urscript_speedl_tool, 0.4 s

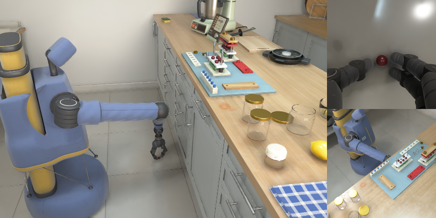R -36 1492 1877, 1 100 0, -92 1 -38, 28, tips 0 -26 176, 15 25 178, -15 25 178. Base. Camera 1518, 0 48 87, 100 0 0

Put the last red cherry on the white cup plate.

speedl(in_tool([0.001, 0.000, 0.005, 0.00, 0.00, 0.00]), a=5)
rq_move(207)
set_thumb([0.000, 0.000, 0.000])
set_index([0.000, 0.000, 0.000])
set_middle([0.000, 0.000, 0.000])
set_base([0.000, 0.000, 0.000])
